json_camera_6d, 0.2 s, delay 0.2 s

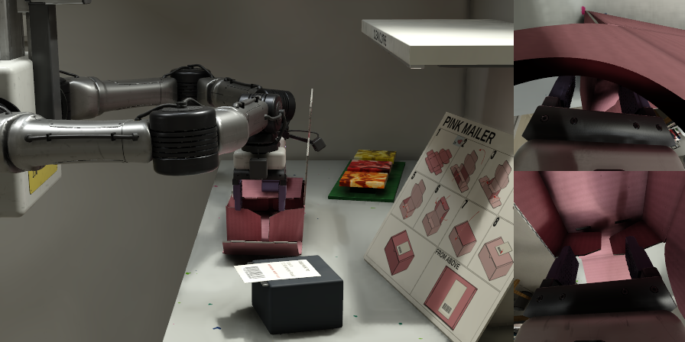R 6 60 1632, 1 97 22, 100 1 -8, 71. L 32 33 1832, -2 100 -3, -7 -3 -100, 66. Base. Camera 502, 0 -98 -22
{"right": {"position": [0.006, 0.060, 1.632], "rotation": [0.076, -0.222, 0.972, 0.997, 0.010, -0.076], "gripper": 0.071}, "left": {"position": [0.032, 0.033, 1.832], "rotation": [0.998, 0.015, -0.068, -0.068, -0.034, -0.997], "gripper": 0.066}, "base": [0.000, 0.000, 0.000]}

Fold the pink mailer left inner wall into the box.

{"right": {"position": [0.004, 0.073, 1.635], "rotation": [0.075, -0.220, 0.973, 0.997, 0.012, -0.074], "gripper": 0.072}, "left": {"position": [0.030, 0.058, 1.837], "rotation": [0.997, 0.012, -0.071, -0.072, 0.185, -0.980], "gripper": 0.031}, "base": [0.000, 0.000, 0.000]}
